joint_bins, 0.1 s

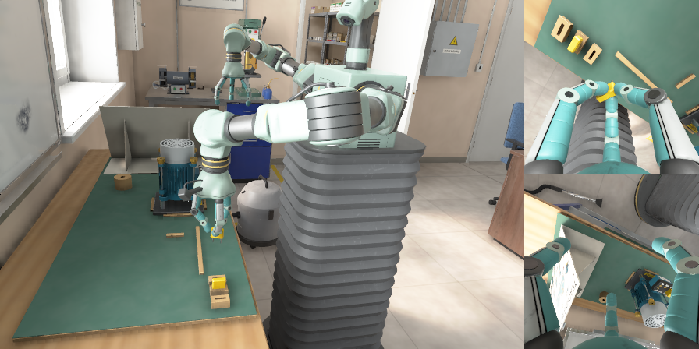R joints 136 79 -113 121 -120 133 89, 332 -411 316, 0 0 -100, 9 100 0, 118, tips 0 -67 147, 58 33 147, -58 33 147. L joints 103 51 -115 109 -113 87 11, 465 281 136, 1 0 -100, 94 -34 0, 10, tips 0 12 146, 12 -7 146, -11 -6 146. Torso joints 446. Base. Camera 540 1053 576, -22 -91 -36, -98 21 6

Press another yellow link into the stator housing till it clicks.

128 128 128 129 128 127 129 213 128 128 128 128 128 128 128 128 128 130 119 128 130 132 125 109 0 128 128 128 128 128 128 128 128 128 129 128 128 128
